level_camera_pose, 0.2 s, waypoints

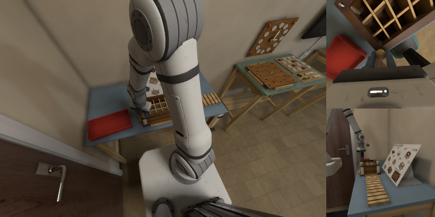R -121 622 376, 0 100 -1, 96 0 -29, 28. Base. Camera 738, 0 83 56, 100 0 0
R470655344500600499596500471028 B500500500

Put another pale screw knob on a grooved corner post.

R470656344501600499572499430000
